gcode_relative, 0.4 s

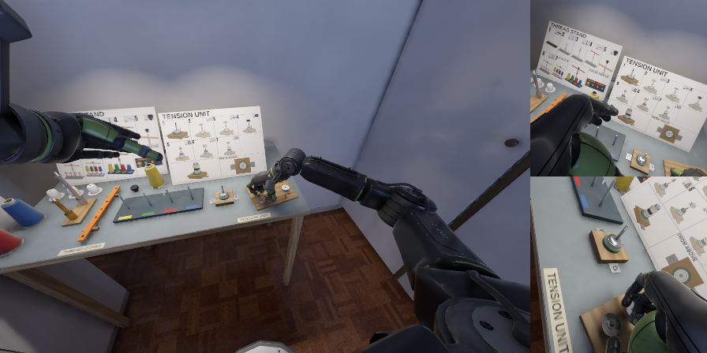R 555 -162 28, -1 0 -100, 77 64 -1, 25, tips 16 19 106, 16 75 107, 6 43 74, -10 40 66, -21 39 59. L 464 103 349, 35 -66 -66, -87 -50 4, 96, tips 15 12 123, 21 -106 124, 4 -106 125, -13 -107 122, -28 -104 102. Camera 104 -27 521, 73 -24 -63, -31 -95 0

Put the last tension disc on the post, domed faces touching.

T1 G91 G1 X1.1 Y0.0 Z-14.8 A0.0 B0.0 C0.0 S25.0
